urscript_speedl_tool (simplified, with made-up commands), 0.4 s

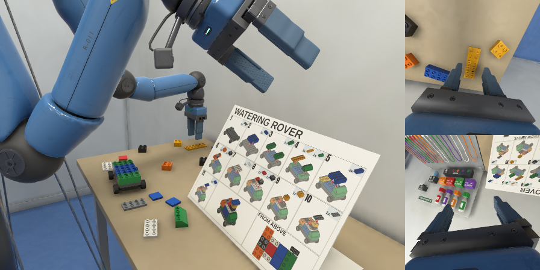R 107 39 400, 81 58 -3, -27 44 86, 94. L -20 390 1163, 0 100 0, -56 0 83, 47. Base. Camera 449, 1 32 95, 100 -3 0

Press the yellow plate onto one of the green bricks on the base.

right: speedl(in_tool([0.000, 0.000, 0.000, 0.00, 0.00, 0.00]), a=5)
right: rq_move(0)
left: speedl(in_tool([-0.011, -0.006, 0.086, -0.01, -0.02, 0.02]), a=5)
left: rq_move(126)
set_base([0.000, 0.000, 0.000])
